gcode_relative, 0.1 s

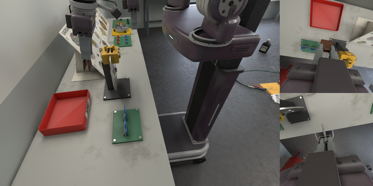R 284 -110 1062, 0 0 -100, -1 -100 0, 12. L 463 177 1082, 22 0 -98, 0 -100 0, 24. Base. Camera 330 632 1303, -5 -73 -68, -99 11 -4

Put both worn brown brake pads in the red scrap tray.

T1 G91 G1 X0.0 Y0.0 Z0.0 A0.0 B0.0 C0.0 S0.0
T2 G91 G1 X16.5 Y2.4 Z-16.3 A0.1 B-1.2 C0.0 S0.0
